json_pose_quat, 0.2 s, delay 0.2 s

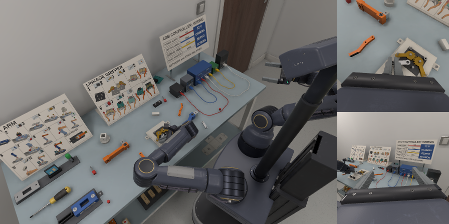R 171 -421 298, 97 24 -7, 24 -97 7, 110. L 479 133 46, 65 27 -71, 39 -92 2, 5. Base. Camera 37 556 1007, 43 -49 -76, -80 -60 -6
{"right": {"position": [0.171, -0.421, 0.298], "rotation": [0.059, -0.722, -0.112, -0.680], "gripper": 0.110}, "left": {"position": [0.479, 0.133, 0.046], "rotation": [0.068, -0.905, -0.189, -0.376], "gripper": 0.005}, "base": [0.000, 0.000, 0.000]}

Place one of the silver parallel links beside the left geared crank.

{"right": {"position": [0.172, -0.421, 0.298]}, "left": {"position": [0.480, 0.132, 0.038], "rotation": [0.073, -0.908, -0.184, -0.368], "gripper": 0.000}}
